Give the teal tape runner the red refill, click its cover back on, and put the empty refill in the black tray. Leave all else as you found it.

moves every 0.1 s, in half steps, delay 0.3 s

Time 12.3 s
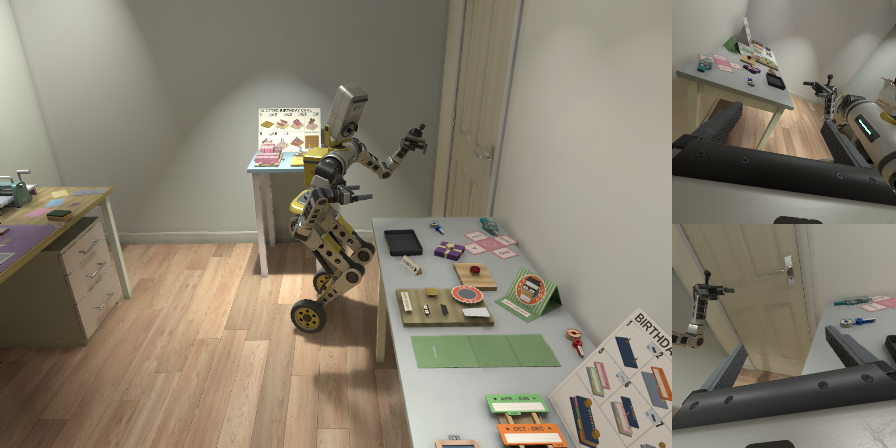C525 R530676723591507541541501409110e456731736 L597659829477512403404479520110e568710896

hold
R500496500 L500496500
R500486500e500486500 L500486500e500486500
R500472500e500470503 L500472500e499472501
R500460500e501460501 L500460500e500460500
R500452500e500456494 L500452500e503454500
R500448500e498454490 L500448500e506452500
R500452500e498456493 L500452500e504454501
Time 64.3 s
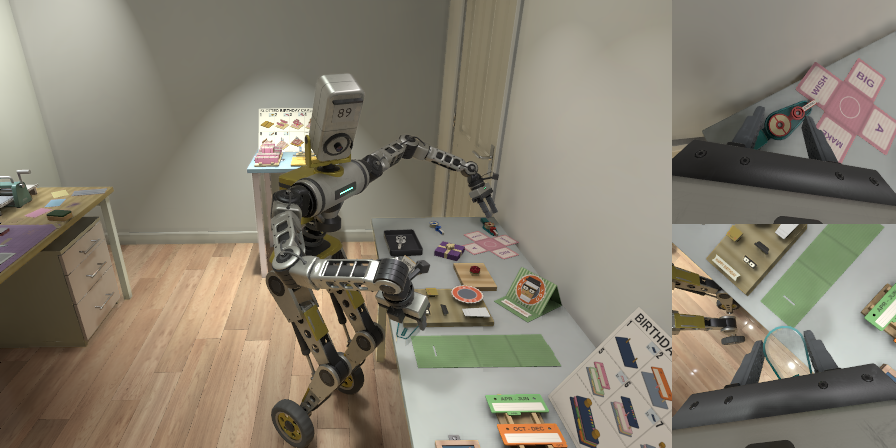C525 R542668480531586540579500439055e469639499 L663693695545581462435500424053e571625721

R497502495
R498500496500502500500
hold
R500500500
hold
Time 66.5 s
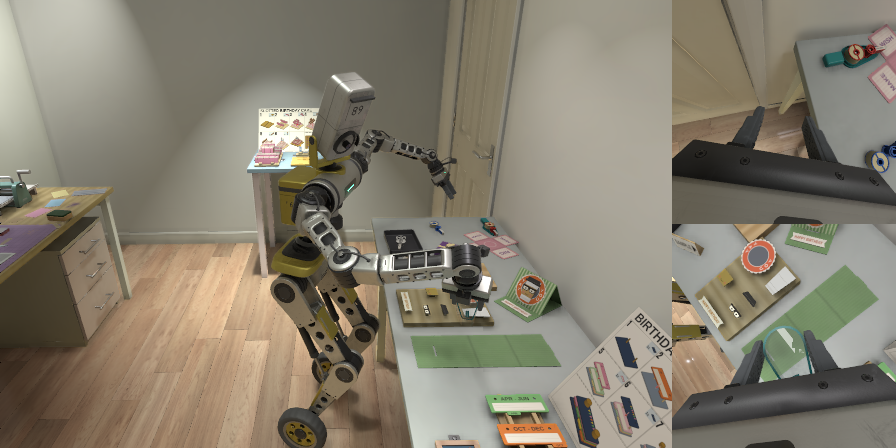C525 R585669502522586546590500457055e504640500 L631692750555581478462500407053e538624743

B500500577
R501498501 B500500579
B500500581
R500500500 B500500582
B500500584
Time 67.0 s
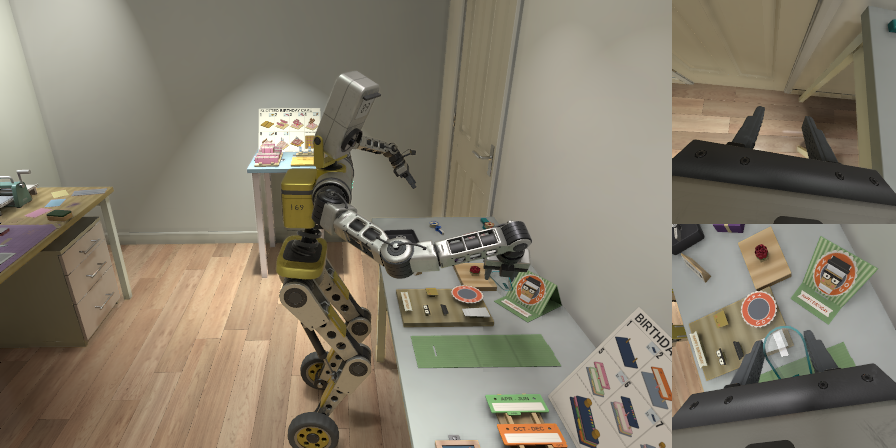C525 R615669535508586551599500484055e537640510 L589692786558581494490500401053e503624753

B500500584
B500500584
B500500584
B500500584
B500500583
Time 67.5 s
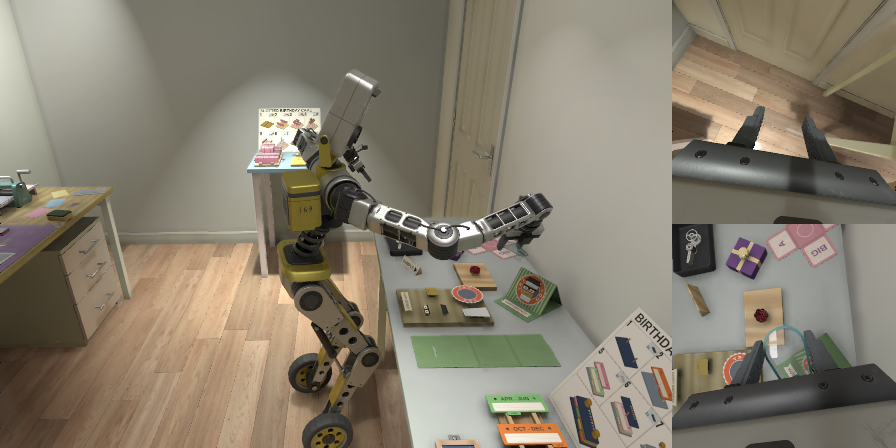C525 R636669581492586550599500516055e570640533 L533692812557581513521500402053e462624753

B500500581
B500500579
B500500577
B500500574
B500500571
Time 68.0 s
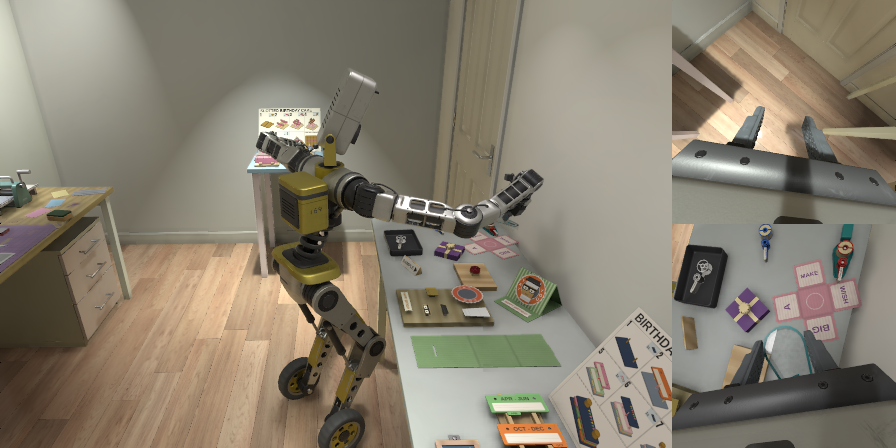C525 R642669631476586545589500546055e595640565 L472692818551581530551500414053e422624740

B500500567
B500500563
B500500559
B500500555
R501500499 L501500501 B500500551
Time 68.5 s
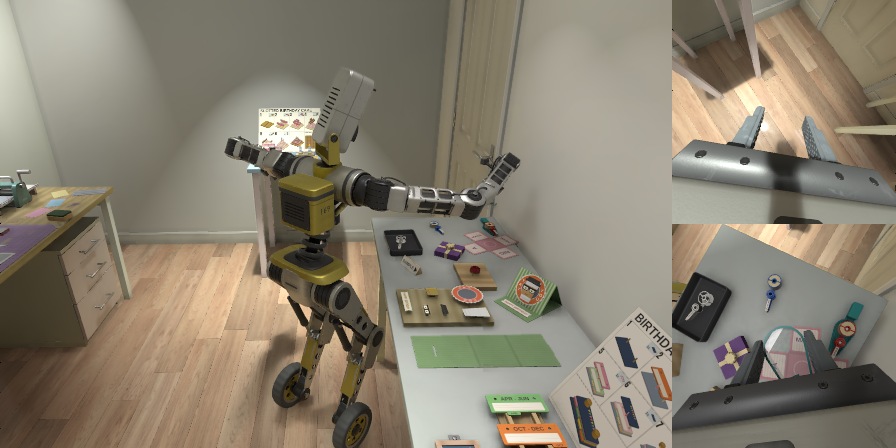C525 R634669674465586537573500569055e607640598 L420692808541581543572500431053e393624719

B500500546
B500500540
B500500534
L503500500 B500500529
R501500499 B500500523
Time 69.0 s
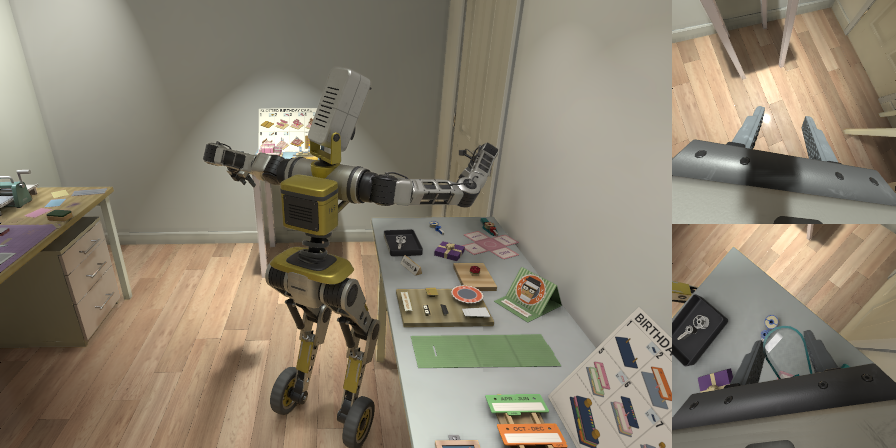C525 R622669703458586530558500581055e609640624 L385692792531581550585500447053e376624698

B500500517
R500500497 L501500501 B500500511
B500500506
hold
hold
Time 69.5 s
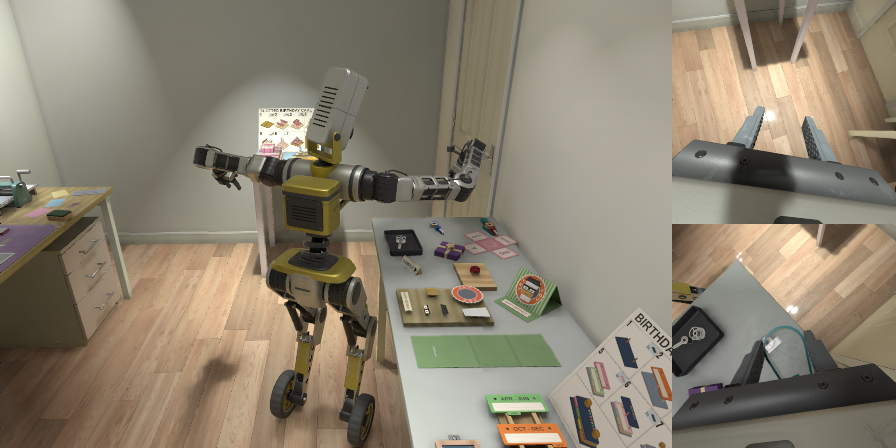C525 R614669715456586526550500586055e609640637 L371692782527581552589500455053e369624687

R508504497500506500500
R518508495500514500500
R536516489500524500500
R553524485500534500500
R565532480500546500500
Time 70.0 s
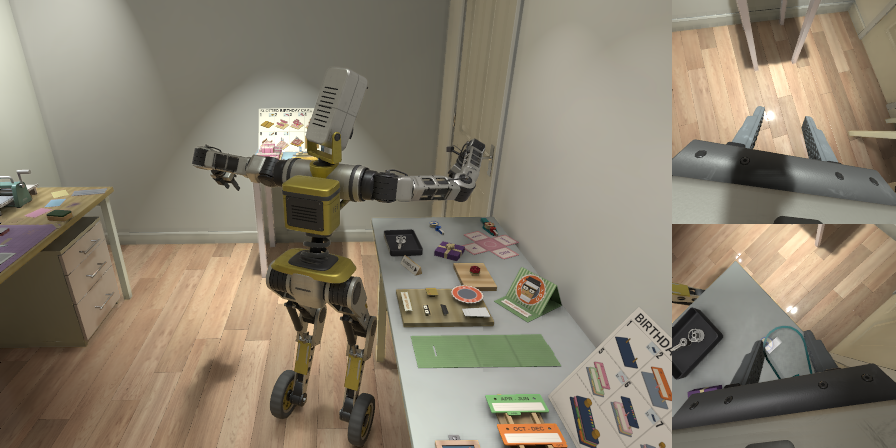C525 R615670715457586528554500584055e609640636 L370692782526581553589500455053e368624686

R572534479500552500500
R575536476500554500500
R577536477501554499500
R577536477501554499500
R578534475500556500500
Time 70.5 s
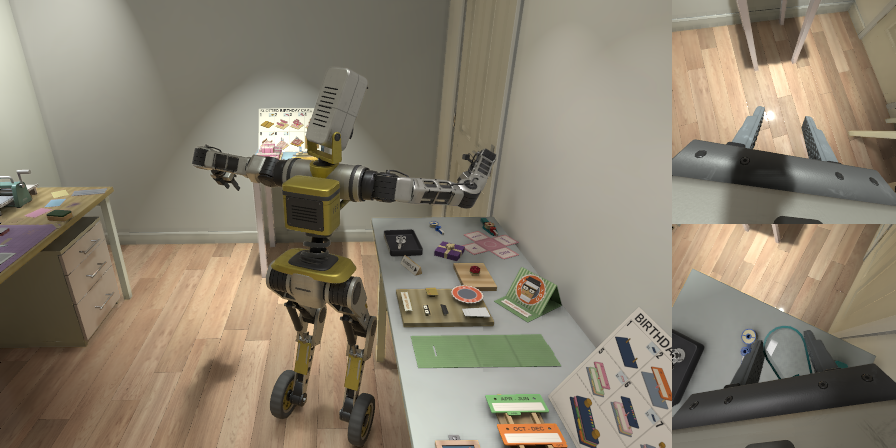C525 R631677710470586541581501559055e611642628 L370692782526581553589500455053e368624686

R579536474499556499500
R578538473499554499500
R569544476500546500500
R555550480500538500500
R532550488500522500500
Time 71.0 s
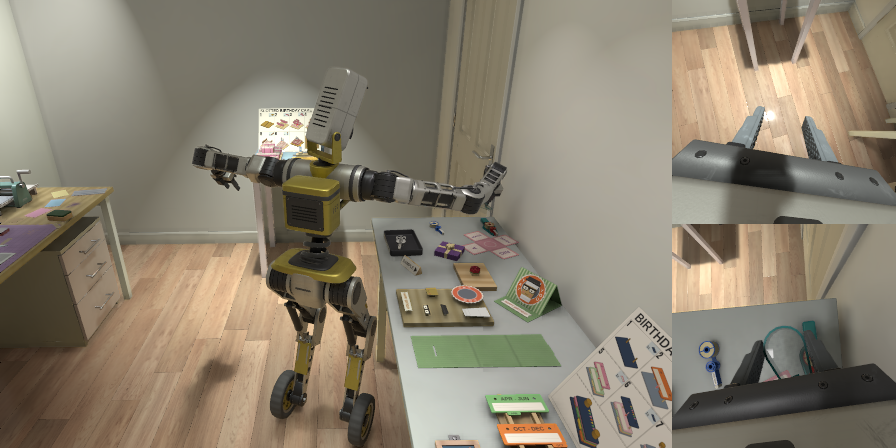C525 R652687704495586551600500510055e612644618 L370692782526581553589500455053e368624686

R510542495
R500528500
R500516500
R500508500
hold
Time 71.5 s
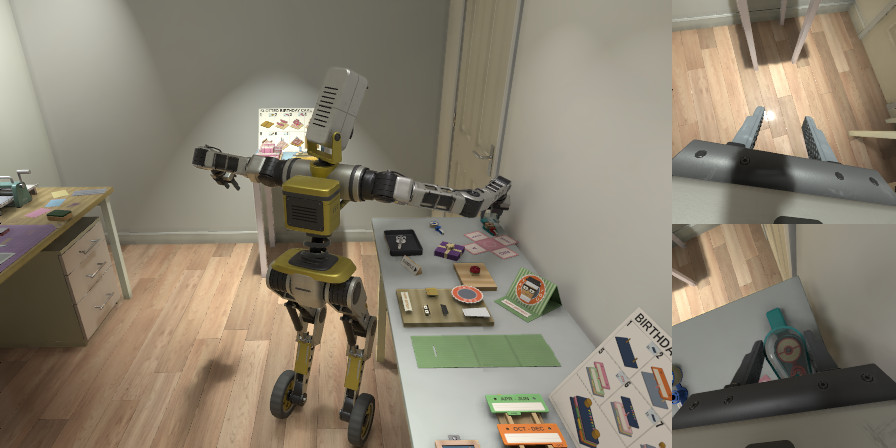C525 R662699700506586551599501487055e611647617 L370692782526581553589500455053e368624686

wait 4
R499500501
hold
hold
hold
R501498499
R501498493499502499500
R501500490
R501506493
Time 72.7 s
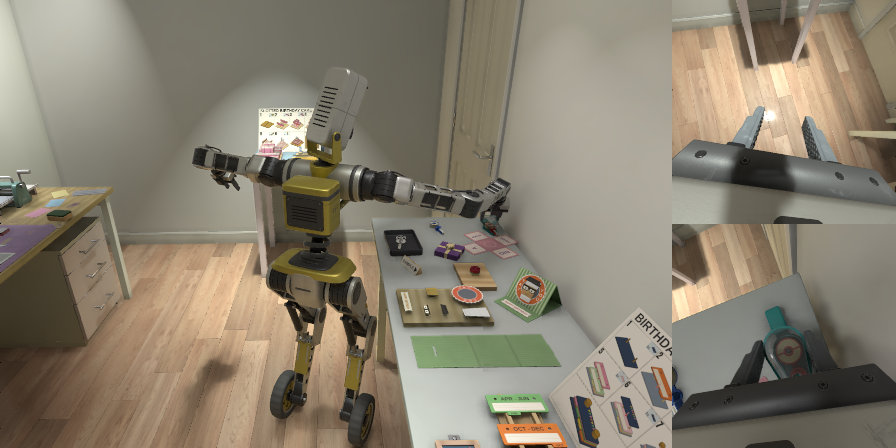C525 R662701700506586551599500487055e611648618 L370692782526581553589500455053e368624686

R501508499
R500508500
R500510500
R500512500
R500512500
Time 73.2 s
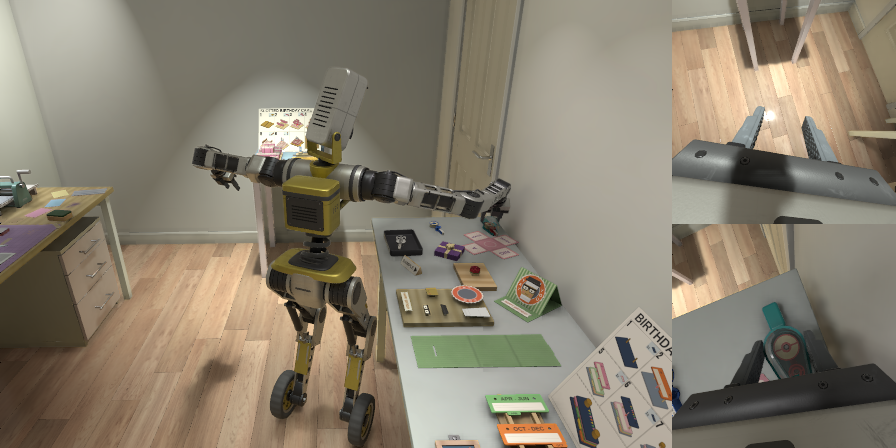C525 R662701699507586550599500486055e611648616 L370692782526581553589500455053e368624686

R500510500
R500510500
R500510500
R500510500
R500508500
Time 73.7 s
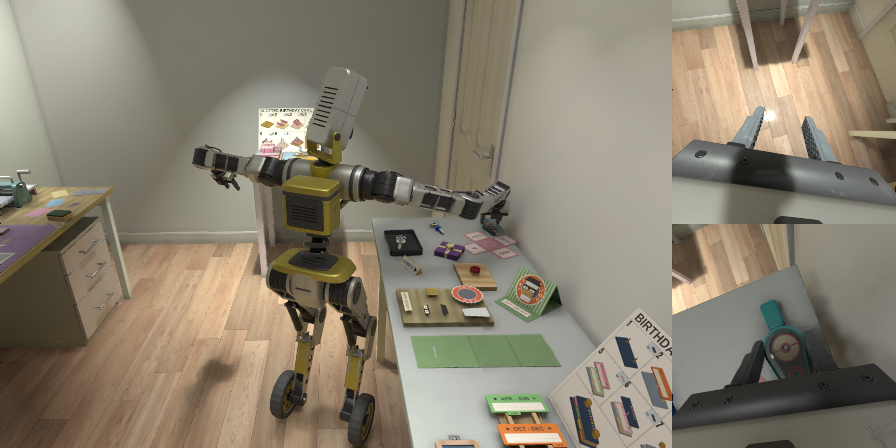C525 R662704699507586550599500486055e611649617 L370692782526581553589500455053e368624686

R500506500
hold
hold
R500512500500500500490
R500518500
